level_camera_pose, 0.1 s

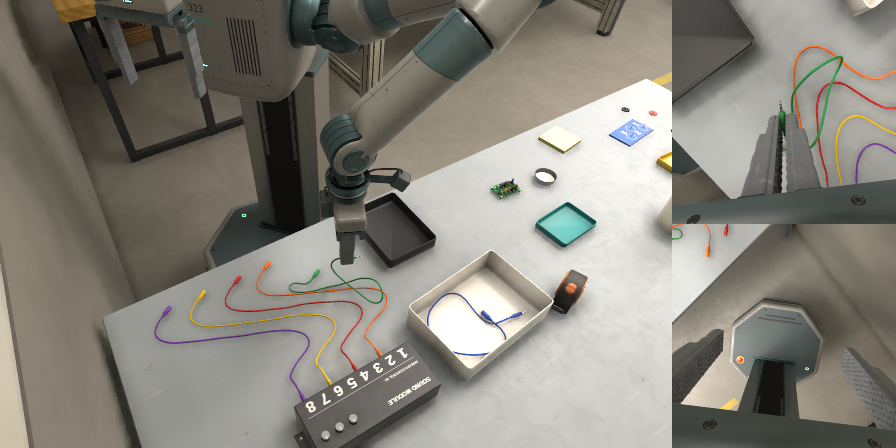R -306 461 750, 0 100 0, -95 0 32, 128. L 13 707 556, 0 100 0, 8 0 -100, 5. Camera 793, -1 74 67, 100 1 0
R423615438500600500405500532128 L503677389500600500508500400005

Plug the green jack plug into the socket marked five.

L502676381500600499488499401000
